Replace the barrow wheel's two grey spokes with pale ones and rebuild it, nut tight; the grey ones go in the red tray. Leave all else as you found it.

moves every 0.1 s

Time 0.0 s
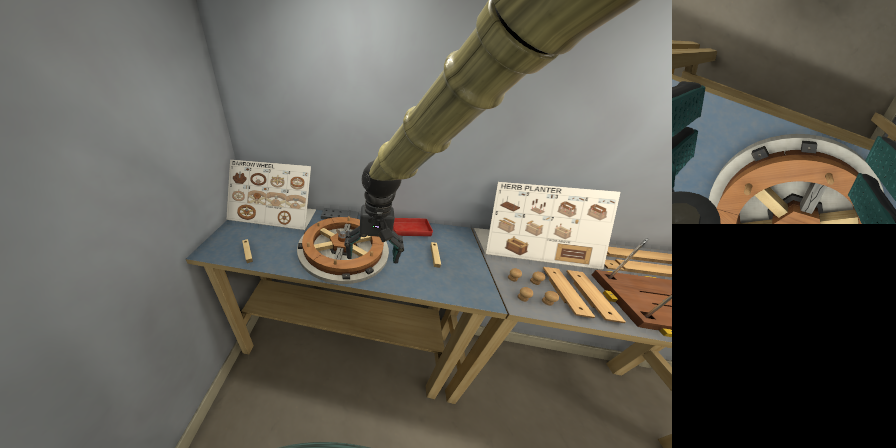C535 R523612372500600500401500515112e554469293 E508535

hold
R500500501
R499500504500502500500
R499500510500506500500e497504506
R499500517500510500500e497506510
R498500525500513499500e495509514
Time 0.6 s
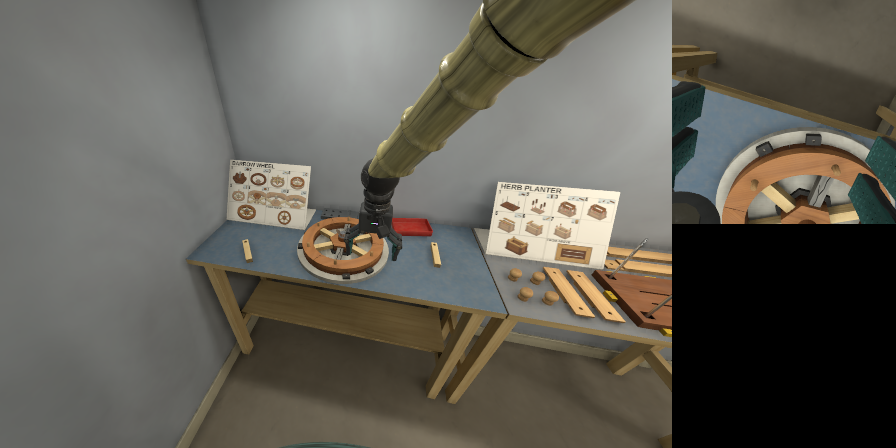C535 R523612376500600500403500523112e553470296 E508535

R498501531500517499500e493512518
R497501535500520500500e492515520
R496501539500522500500e490517523
R496501543501524499500e489519524
R494502545501526499500e488522525
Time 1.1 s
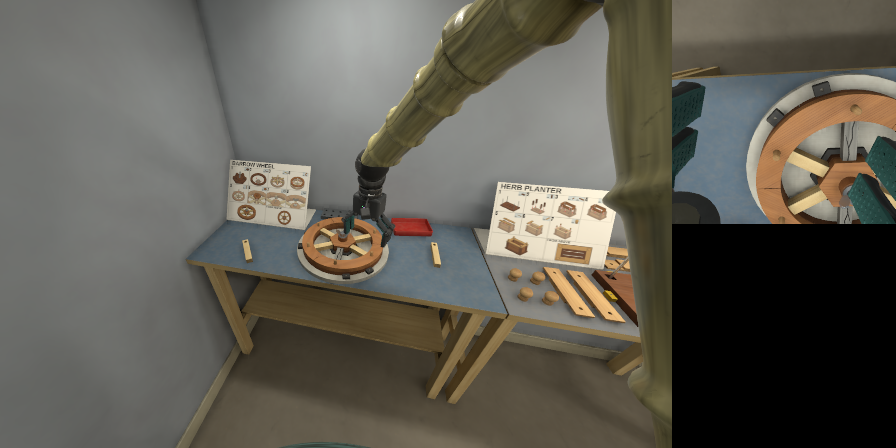C535 R521612396501600499419501558112e549479307 E508535

R493502546501528499500e487524526
R492502546501529499500e487525526
R491502545501528500500e487526526
R490503543502528500500e486527524
R489503541502527500500e486527522
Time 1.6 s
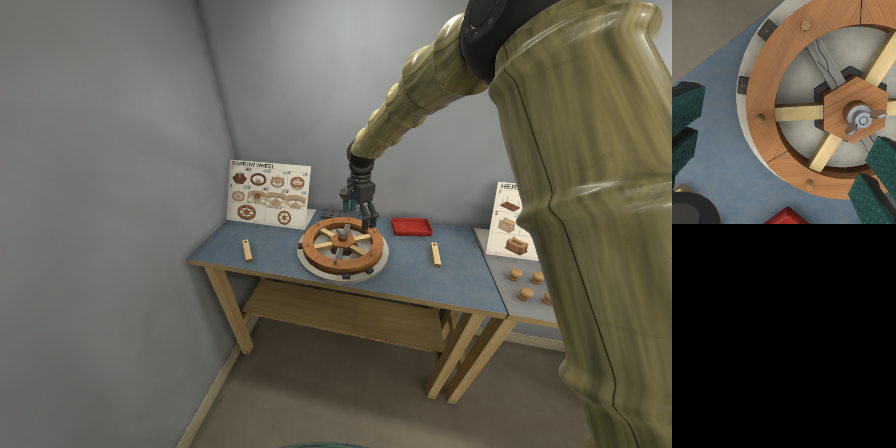C535 R517613421501600499460502592112e541493322 E508535

R488503537501526500500e487527521
R487502534501524500500e488526519
R487502529502522500500e489524516
R488502525502519500500e490522513
R489501520501517501500e491519511
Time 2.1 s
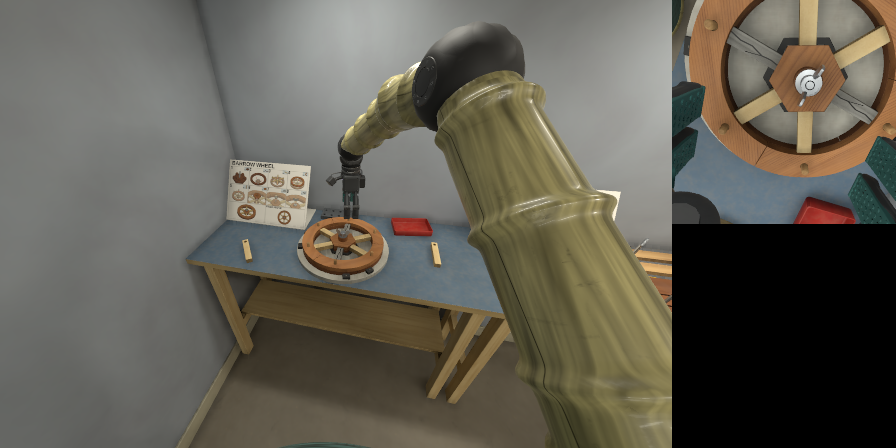C535 R510614438501600499503501600112e535507332 E508535

R490501516501514501500e493515509
R492501513501510500500e495512507
R494501508501507500500
R497501504501504500500
hold
